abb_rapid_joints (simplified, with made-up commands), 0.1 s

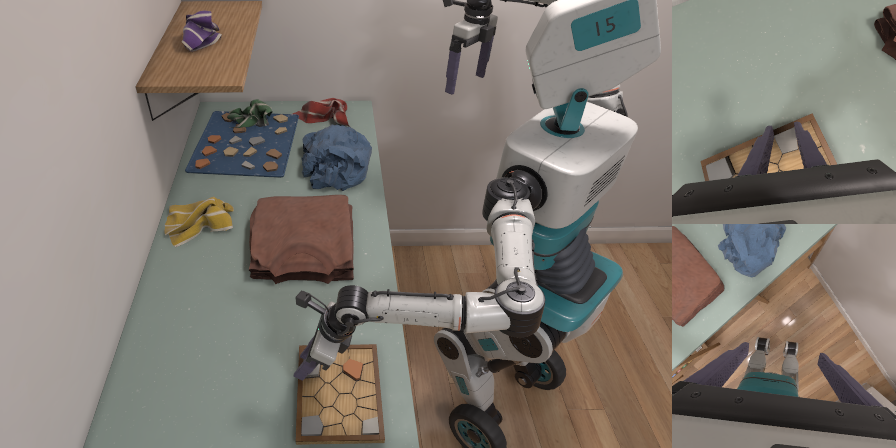R joints 154 7 -117 73 -27 100 -125, 372 -30 374, 0 0 -100, 0 -100 0, 128. L joints 88 130 -94 93 94 -61 -6, 180 743 32, 35 22 -91, 53 -85 0, 39. Torso joints 266. Base. Camera -357 1162 1060, 54 -52 -67, -69 -72 0
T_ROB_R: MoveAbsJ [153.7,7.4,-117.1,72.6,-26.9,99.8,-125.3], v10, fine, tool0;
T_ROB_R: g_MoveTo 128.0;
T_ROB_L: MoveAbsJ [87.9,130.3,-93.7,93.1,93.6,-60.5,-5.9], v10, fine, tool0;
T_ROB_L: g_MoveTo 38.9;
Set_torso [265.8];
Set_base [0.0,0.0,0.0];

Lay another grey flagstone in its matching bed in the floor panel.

T_ROB_L: MoveAbsJ [87.8,130.5,-93.7,93.3,93.6,-60.5,-5.8], v10, fine, tool0;
T_ROB_L: g_MoveTo 53.9;
Set_base [0.1,0.0,0.0];
